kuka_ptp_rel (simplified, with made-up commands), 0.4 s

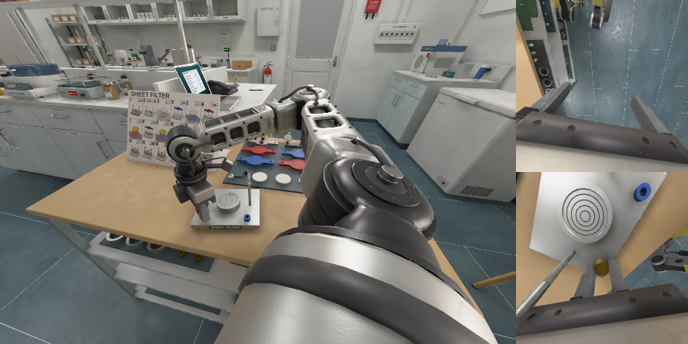R joints 100 70 -107 122 -91 82 164, 361 -283 847, 0 0 -100, -92 38 0, 24. L joints 136 40 -99 83 123 -115 47, 407 224 1171, 0 0 -100, 0 100 0, 110. Torso joints 325. Base. Head -62 36. Camera 81 -77 1214, 38 -71 -59, -88 -47 0

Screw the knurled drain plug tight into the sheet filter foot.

R: PTP_REL {A1 -0.06, A2 -0.13, A3 -0.07, A4 -0.24, A5 0.18, A6 -0.05, A7 -43.18}
R: GRIP(39.3)
L: PTP_REL {A1 -0.06, A2 0.03, A3 -0.02, A4 0.04, A5 -0.03, A6 0.06, A7 -0.02}
